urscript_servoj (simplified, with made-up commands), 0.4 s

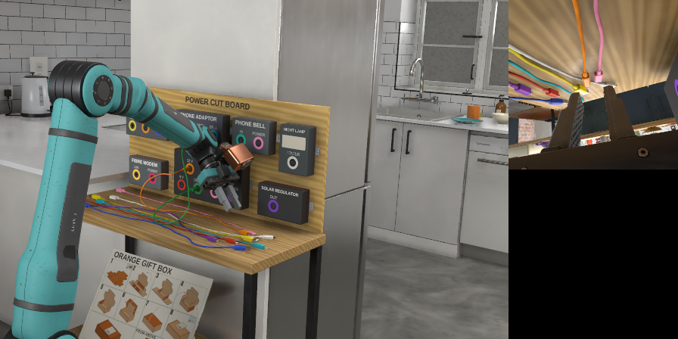R joints -20 10 105 -41 87 123, 684 75 67, -2 -71 -71, 100 -4 0, 24. Camera -525 -1259 545, 68 70 -20, 72 -69 4
servoj([-0.3545, 0.1781, 1.8243, -0.7127, 1.5151, 2.1502])
rq_move(199)

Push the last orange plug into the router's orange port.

servoj([-0.2783, 0.1628, 1.8791, -0.7160, 1.4868, 2.1738])
